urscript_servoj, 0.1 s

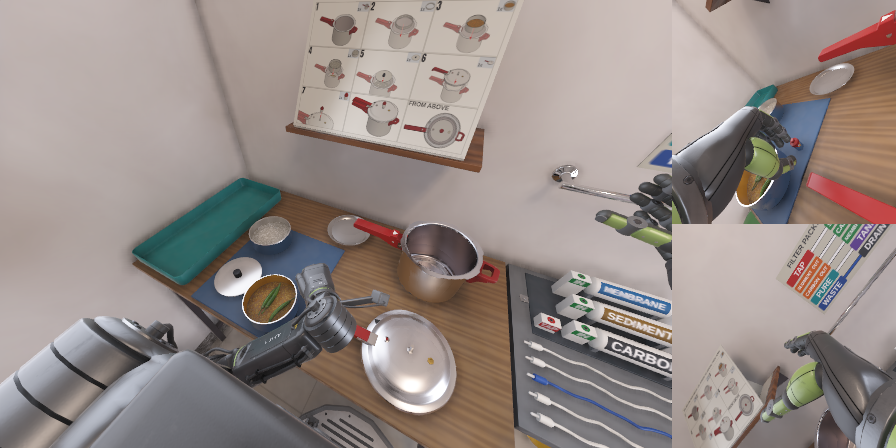R joints 16 27 10 143 32 -54 102, 457 -205 474, 59 79 16, 79 -61 10, 96, tips 15 -12 123, 21 106 124, 4 106 125, -13 107 122, -28 104 102. L joints 4 17 -41 138 -42 -115 61, 350 200 130, 21 18 -96, -71 -65 -28, 21, tips 15 -29 125, 21 -65 125, 4 -64 125, -13 -65 122, -27 -67 110. Torso joints 452. Base. Head 26 44. Camera 95 35 645, 65 32 -69, 44 -90 0
servoj([0.2739, 0.4639, 0.1695, 2.4902, 0.5639, -0.9443, 1.7748]) # right
rq_move(0) # right
set_thumb([0.015, -0.012, 0.123]) # right
set_index([0.021, 0.106, 0.124]) # right
set_middle([0.004, 0.106, 0.125]) # right
set_ring([-0.013, 0.107, 0.122]) # right
set_little([-0.028, 0.104, 0.102]) # right
servoj([0.0621, 0.3031, -0.7134, 2.4072, -0.7388, -2.0118, 1.0709]) # left
rq_move(199) # left
set_thumb([0.015, -0.029, 0.125]) # left
set_index([0.021, -0.065, 0.125]) # left
set_middle([0.004, -0.064, 0.125]) # left
set_ring([-0.013, -0.065, 0.122]) # left
set_little([-0.027, -0.067, 0.110]) # left
set_torso([0.452])
set_base([0.000, 0.000, 0.0000])
set_head([0.4510, 0.7616])

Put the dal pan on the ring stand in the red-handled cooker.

servoj([0.2757, 0.4642, 0.1697, 2.4908, 0.5637, -0.9464, 1.7759]) # right
servoj([-0.1152, 0.2468, -0.5941, 2.4410, -0.8684, -1.9637, 1.0694]) # left
set_thumb([0.015, -0.028, 0.125]) # left
set_little([-0.027, -0.067, 0.109]) # left
set_base([0.000, 0.000, 0.0004])
